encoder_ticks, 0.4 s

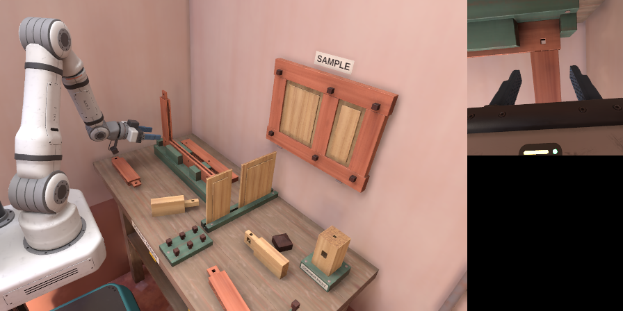R joints -50 22 139 54 -59 164, 487 269 914, 94 4 -34, -5 100 0, 70. Torso joints 403. Base. Camera 88 -809 1503, 52 68 -52, 81 -58 5
1480,2302,3635,2663,1380,3919,70,403,0,0,2048

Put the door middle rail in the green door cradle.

1474,2299,3640,2670,1378,3919,70,403,0,0,2048
